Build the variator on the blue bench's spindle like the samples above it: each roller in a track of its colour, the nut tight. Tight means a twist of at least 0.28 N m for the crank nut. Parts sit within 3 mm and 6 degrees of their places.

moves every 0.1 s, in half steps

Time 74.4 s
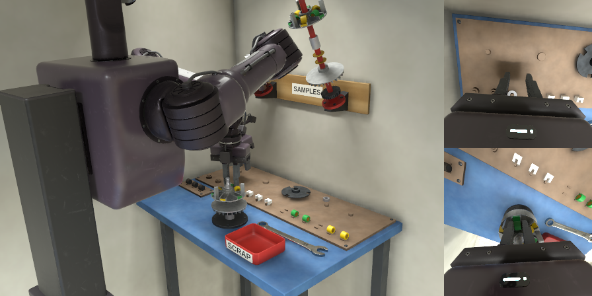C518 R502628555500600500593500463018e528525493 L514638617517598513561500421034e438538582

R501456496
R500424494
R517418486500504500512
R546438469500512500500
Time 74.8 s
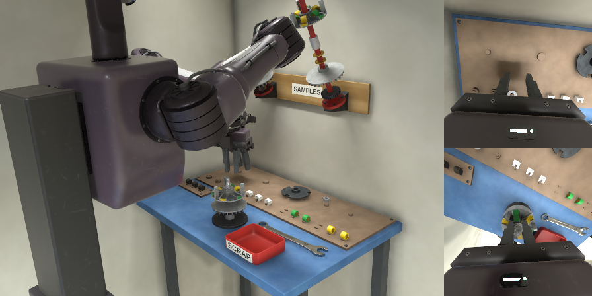C518 R503615554500600500592500462018e530517489 L514638617517598513561500421034e438538582

R578470454500518500500
R598504443499522501500
R607524438499524501500e554510441
R610530435500524500500e549510438
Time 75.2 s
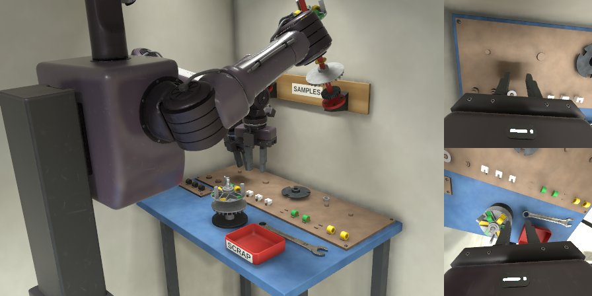C518 R523614543500600500585500447030e542516476 L514638617517598513561500421034e438538582

R605530436500524500500
R603534436499524499500
R601542438499524499500
R601550440500524500500
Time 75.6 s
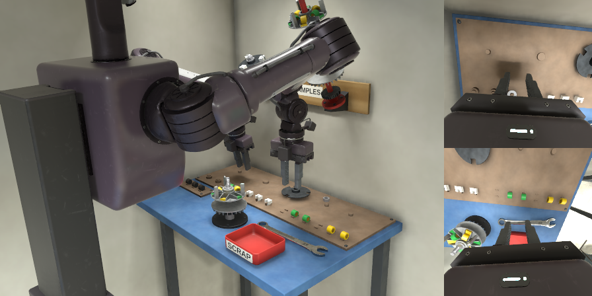C518 R546622530500600499574500433030e551520462 L514638617517598513561500421034e438538582

R594552445501522499500e530546457
R581550452501518499500e524546465
R563554461500514500500e517548480
R546560472499510499500e511552494
